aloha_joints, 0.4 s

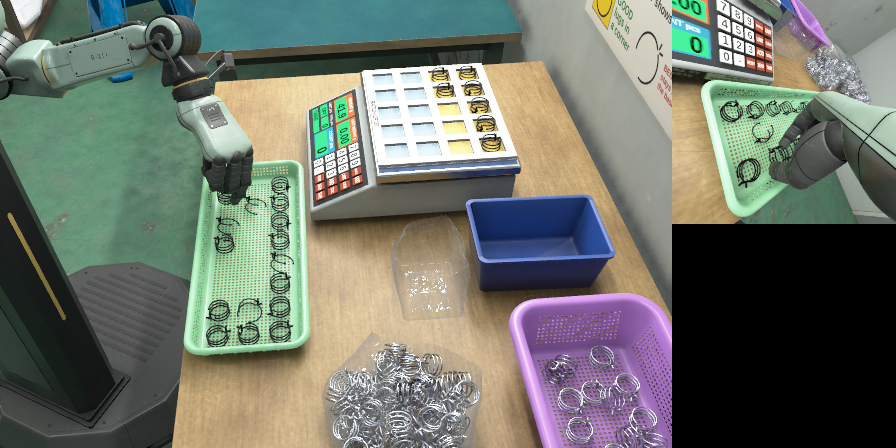R joints 72 -10 117 -31 -84 34, 103 -393 46, -18 7 -98, -39 -92 0, 13, tips 20 33 149, 21 77 151, 8 53 82, -13 49 73. Torso joints 654. Base. Camera -580 -956 822, 62 33 -71, 43 -90 -4
[1.257, -0.174, 2.041, -0.539, -1.459, 0.596, 0.11, 0.020, 0.033, 0.149, 0.021, 0.077, 0.151, 0.008, 0.053, 0.082, -0.013, 0.049, 0.073, 0.654, 0.000, 0.000, 0.000]

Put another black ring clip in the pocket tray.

[1.199, 0.002, 2.038, -0.539, -1.618, 0.523, 0.00, 0.020, 0.042, 0.147, 0.022, 0.069, 0.149, 0.008, 0.053, 0.078, -0.013, 0.050, 0.070, 0.654, 0.000, 0.000, 0.000]
